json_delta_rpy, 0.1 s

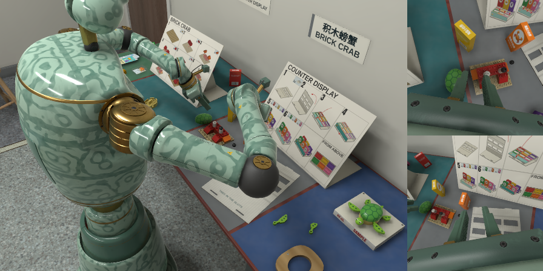R 514 -181 239, 59 33 -74, 48 -88 0, 28. L 493 105 119, 49 -23 -84, -42 -91 0, 29. Base. Camera -123 -872 956, 39 64 -66, 85 -53 0

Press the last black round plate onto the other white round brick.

{"right": {"position": {"x": 0.8, "y": 14.9, "z": -20.0}, "rotation": {"roll": -0.1, "pitch": 0.3, "yaw": 4.3}}, "left": {"position": {"x": -2.1, "y": 27.2, "z": 5.9}, "rotation": {"roll": -0.6, "pitch": -1.2, "yaw": 2.4}}}
